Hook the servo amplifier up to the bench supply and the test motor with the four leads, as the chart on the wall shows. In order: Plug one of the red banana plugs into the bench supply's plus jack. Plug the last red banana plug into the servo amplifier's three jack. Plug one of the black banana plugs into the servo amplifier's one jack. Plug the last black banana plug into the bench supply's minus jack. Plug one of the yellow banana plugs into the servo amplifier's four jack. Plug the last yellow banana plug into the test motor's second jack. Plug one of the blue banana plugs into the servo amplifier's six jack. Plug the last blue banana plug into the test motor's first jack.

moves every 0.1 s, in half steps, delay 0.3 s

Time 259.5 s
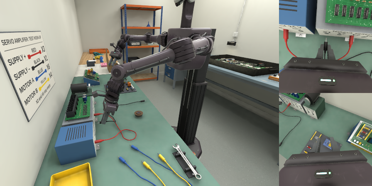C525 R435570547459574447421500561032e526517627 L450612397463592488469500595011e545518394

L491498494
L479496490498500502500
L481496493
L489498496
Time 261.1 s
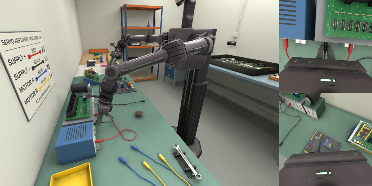C525 R436569547459574447421500561032e525517627 L444611395465593488469501595011e538520401

hold
hold
L496496497
L504496499
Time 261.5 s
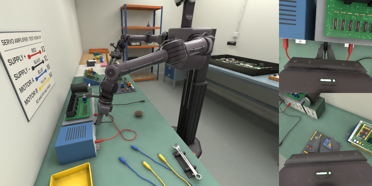C525 R436570547459574447421500561032e526517627 L444612395465593488469501595011e538520400

hold
L504496501
hold
hold
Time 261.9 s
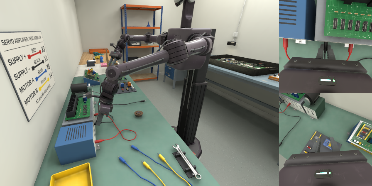C525 R435570547459574447421500561032e526517627 L444612395463592488469500595011e540519399

L504496501500500500516
hold
hold
hold
hold
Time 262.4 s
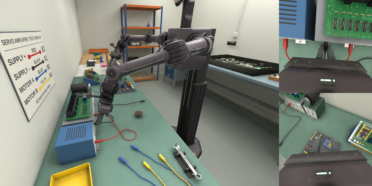C525 R435570547459574447421500561032e526517627 L444612395463592488469500595011e540519399

hold
L504498499
L508488501
L513476506500504500500
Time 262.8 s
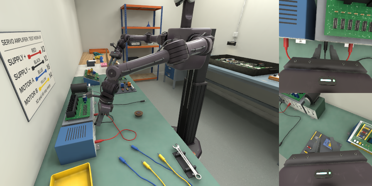C525 R436569547459574447421500561032e526517627 L445611395463592488469500595027e540519399

L523470520500516500500e517476485
L535470532500530500504e528472476
L539482547502546500500e531484475
L539496557502558500500e528488480
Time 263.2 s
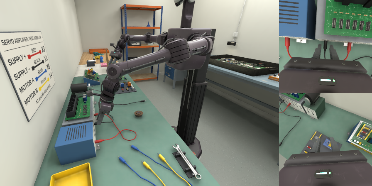C525 R435570547459574447421500561032e526517627 L446608397463592489472501596027e543516396

Re492504497 L540502562500562500500
L542504562500562500500
L540500564502564500500
L544506562500564500500
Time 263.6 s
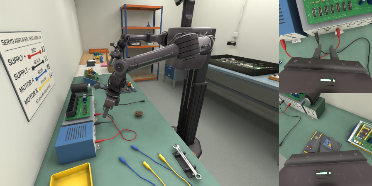C525 R436570547459574447421500561032e526518627 L454605408461592504510500600029e550512390

L544502562500562500500
L544502562500562500500
L544502562500564500500
L546502563500564498500
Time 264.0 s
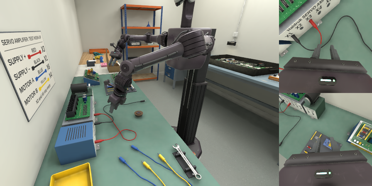C525 R436570547459574447421500561032e526517627 L463606422467592521556500583031e553510389

L546502561500562498500
L547502559500562500500e472482524
L547502557502564500500e469484525
L545502556502564500500e470500523
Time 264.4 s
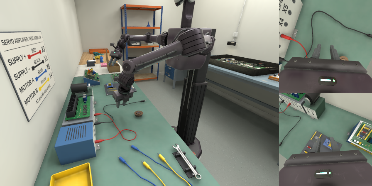C525 R436570547459574447421500561032e526517627 L473607436482592534588500547031e550508391

L547504557500562500500e464502530
L547504557500562500500
L547500557500564500500
L547502555500564500500
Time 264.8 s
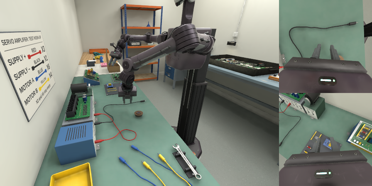C525 R436570547459574447421500561032e526517627 L483608449500592539600500500031e544506396

L546502552500562500500
L546502552500562500500e458498554
L546502552500562500500e460498556
L544504550500562500500
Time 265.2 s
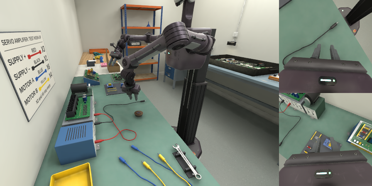C525 R436570547459574447421500561032e526517627 L493608462519592534588500452031e535502406

L539508543500556500500
L532514538500546500500
L523516522500530500500
L513514508500514500500
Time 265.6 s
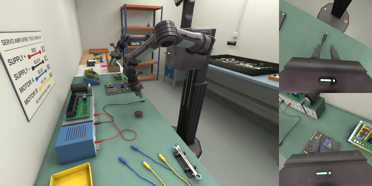C525 R436570547459574447421500561032e526517627 L502609474533592521556500417031e527501419

L506508503
hold
hold
hold
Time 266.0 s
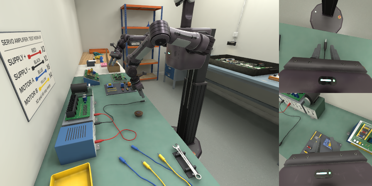C525 R436570547459574447421500561032e526517627 L506613478537592514538499408031e524502424

L502514498
L503530496502502500500
L503540496
L503540496e493544503
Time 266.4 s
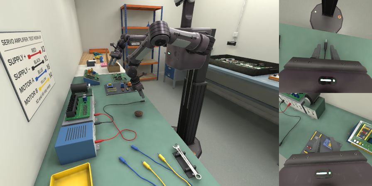C525 R436570547459574447421500561032e526517627 L506614478536592515539499408031e524503425

L504530499500500502500
L504516499
L502504498
L502502498500500500468
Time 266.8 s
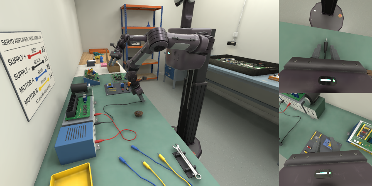C525 R435570547459574447421500561032e526517627 L506622478536592515538500407031e523510425

hold
hold
hold
hold
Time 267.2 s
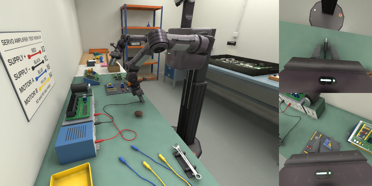C525 R436570547459574447421500561032e526517627 L506623478536592515538500407031e523510425

hold
hold
hold
hold
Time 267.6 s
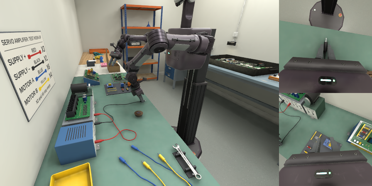C525 R436570547459574447421500561032e526517627 L506623478536592515538500407011e523510425

hold
L504488501
L502470498500498500500
L496448487500490500500
L492434476500478500500
L485446459500462500500
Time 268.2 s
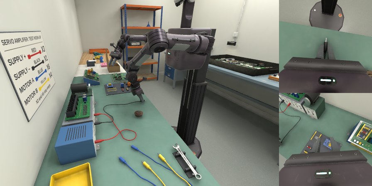C525 R435570547459574447421500561032e526517627 L506620478536592515538500408011e523508424

L477468445500448500500
L472484436502440500500
L473494434500438500500
L471496434500438500500e549512441
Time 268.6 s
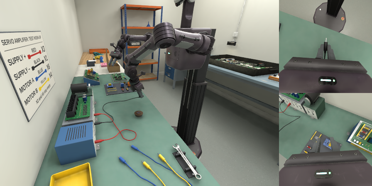C525 R436569547459574447421500561032e526517627 L502609470530592524562500422011e531504411

L469496434500438500500e547512449
L471496434500438500500e549514454
L471496432500438502500
L469496432500438502500
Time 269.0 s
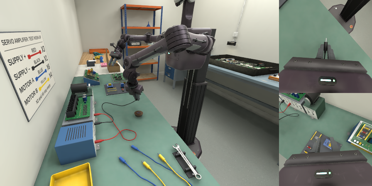C525 R436570547459574447421500561032e526517627 L495608455516592536592500460011e543507397

L467496429500438500500
L467496429500438500500
L469496430500438500500
L470496428500438502500e533508483
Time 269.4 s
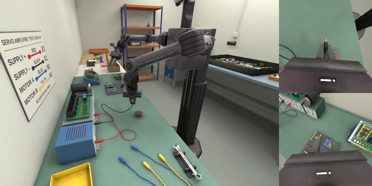C525 R436570547459574447421500561032e526517627 L488607440497592539600500508011e554511388

L470496426500438500500e524506490
L470494428500438500500e520508491
L470496428500436500500
L470496426500436502500
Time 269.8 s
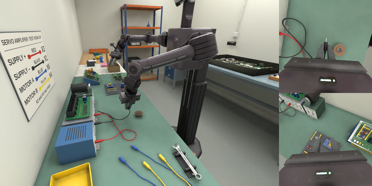C525 R436570547459574447421500561032e526517627 L480606423479592533585500553011e563513384

L472496426498438502500
L472496426498438500500
L472496426500438500500
L474496425500438500500e485502506
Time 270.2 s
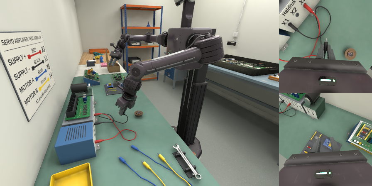C525 R436570547459574447421500561032e526517627 L473606407466592519549501587011e567515382

L474496425500438500500e476500508
L474496429500440500500e469504513
L473502434500446500500e460508518
L469516446498460502500
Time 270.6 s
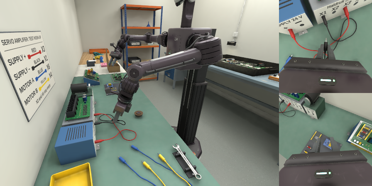C525 R436570547459574447421500561032e526517627 L466605390461592501503500600011e564516383

L468526462498474502500
L473526479500488500500
L481520491
L492510497
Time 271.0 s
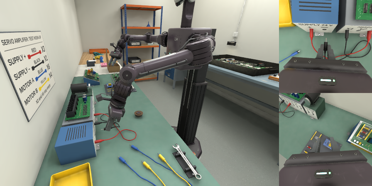C525 R436570547459574447421500561032e526517627 L459609378463592488471501596011e556519387

hold
hold
hold
L494496499500498502500
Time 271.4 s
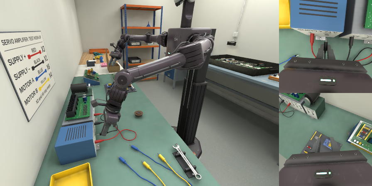C525 R436570547459574447421500561032e526517627 L456612376463592488470500595011e552521389

L486494500
L486496498
L489498496
L489498496
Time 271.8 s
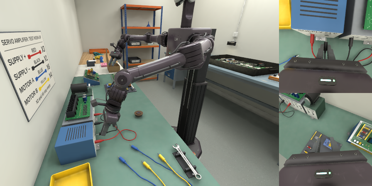C525 R436570547459574447421500561032e526517627 L455611376462592488469500595011e551521390

L485496495
L479496494
L475496492
L475498492
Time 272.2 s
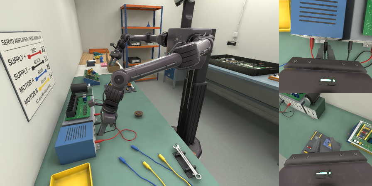C525 R436569547459574447421500561032e526517627 L452611375464592488469500595011e548521392

L473498491
L477498492
hold
L487496496
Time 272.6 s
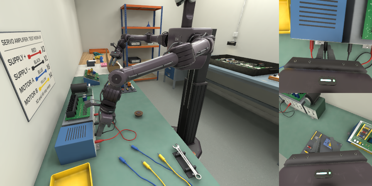C525 R436569547459574447421500561032e526517627 L450611375465593488469500595011e544522395

L492496497
hold
L492496499
hold
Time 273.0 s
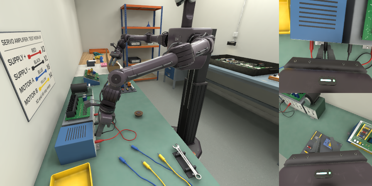C525 R436570547459574447421500561032e525517627 L450611375464593488469501595011e545522394

hold
L498496500
L504496503
hold
